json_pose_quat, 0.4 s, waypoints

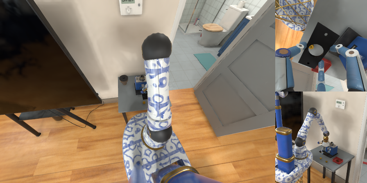R 389 -124 777, 0 0 -100, 98 -20 0, 64, tips 0 -51 147, 29 18 145, -29 18 146. Base. Camera 7 127 1477, 53 -19 -83, -34 -94 0
{"arm": {"position": [0.389, -0.124, 0.777], "rotation": [0.000, 0.776, 0.631, 0.001], "gripper": 0.064, "thumb": [0.000, -0.051, 0.147], "index": [0.029, 0.018, 0.145], "middle": [-0.029, 0.018, 0.146]}, "base": [0.000, 0.000, 0.000]}

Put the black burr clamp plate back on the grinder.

{"arm": {"position": [0.470, -0.125, 0.865], "gripper": 0.047, "thumb": [0.000, -0.039, 0.146], "index": [0.028, 0.010, 0.144], "middle": [-0.028, 0.009, 0.144]}}
